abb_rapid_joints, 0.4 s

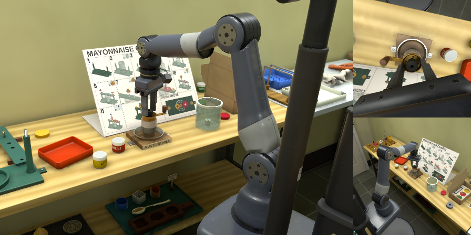R joints -1 29 74 0 78 166, 530 11 116, 0 0 -100, -27 96 0, 43. Torso joints 411. Camera -327 809 625, 61 -67 -42, -72 -69 5
MoveAbsJ [-1.2,28.6,73.5,0.2,78.0,165.6], vmax, fine, tool0;
g_MoveTo 43.2;
Set_torso [410.9];

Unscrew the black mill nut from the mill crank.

MoveAbsJ [-1.1,28.7,73.3,0.1,78.1,165.5], vmax, fine, tool0;
g_MoveTo 17.2;
